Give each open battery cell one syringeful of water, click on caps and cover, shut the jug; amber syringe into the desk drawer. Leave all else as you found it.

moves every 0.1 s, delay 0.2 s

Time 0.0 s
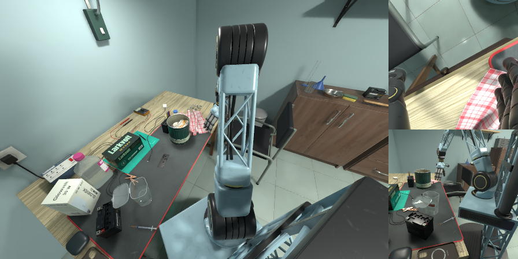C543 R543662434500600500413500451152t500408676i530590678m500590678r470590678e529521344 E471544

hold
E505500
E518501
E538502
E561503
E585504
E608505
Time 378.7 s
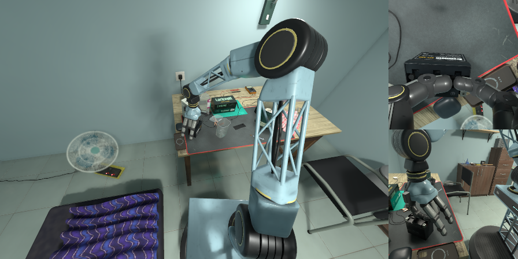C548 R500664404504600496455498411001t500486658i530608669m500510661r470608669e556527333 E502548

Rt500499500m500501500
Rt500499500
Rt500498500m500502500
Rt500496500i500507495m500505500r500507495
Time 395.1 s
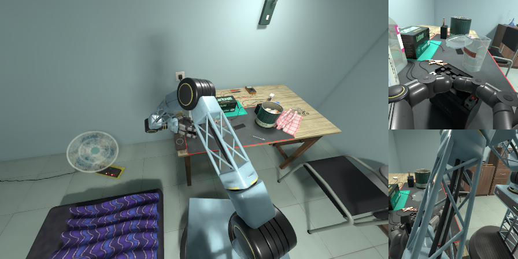C548 R496662411596514523524496403001t500486658i530610668m500511660r470610668e502569357 E502548

Rt500498500m500502500
Rt500496500i500507496m500505500r500507495
Ri500510493r500510492
Ri500510492r500511491
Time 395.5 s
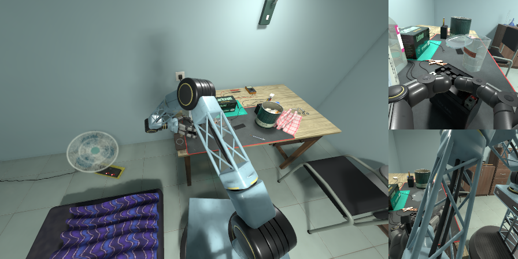C548 R496662411596514523524496403006t500484658i530612667m500513660r470611667e502569357 E502548

Ri500507494r500508493
R501500500i500505495r500505496
Ri500503497r500503498
Ri500502498r500502499
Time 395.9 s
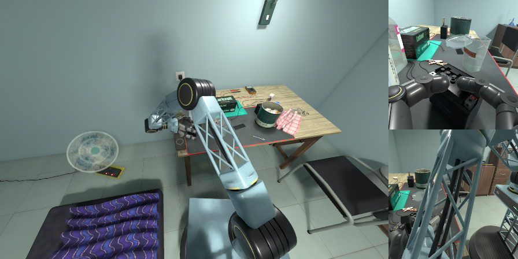C548 R497662411596514523524496403011t500482658i530622659m500516660r470623658e502569357 E502548

hold
hold
R500494500499501504500i500501500e500489493
R501490500498502509500e501476485
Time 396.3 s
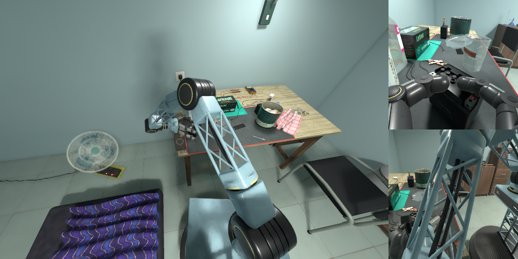C548 R497662411596514523524496403011t500482658i530624657m500516660r470625657e502569357 E502548

R502487500497503517500e506463479
R502492500495503523500e520459482
R503493501494504529500e538458487
R504495501494505532500
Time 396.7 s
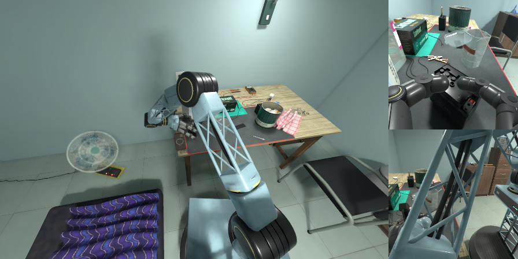C548 R497659411592534519522497402011t500482658i530625657m500516660r470625657e505557350 E502548

R505495501494505534500
R505496501494505534500
R505497501495505533500e554468485
R505499501495505531500e551473484
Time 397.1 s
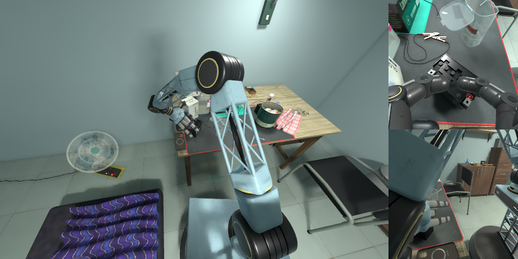C548 R498658411569572510517498401011t500482658i530625657m500516660r470625657e525542346 E502548

R504499501496504530500
R505500501496504529500
R506500501497504527500
R505501500497504525500
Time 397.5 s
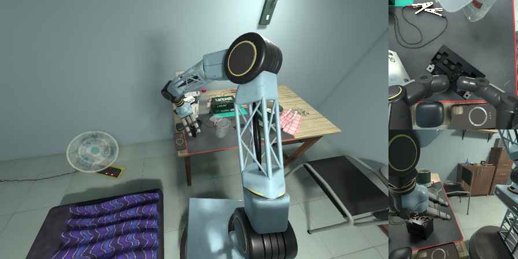C548 R499658411536593502511498401011t500482658i530625657m500516660r470625657e544533340 E502548

R505502500498503523500
R504504500498502518500
R503504500499501513500
R501503500499501507500
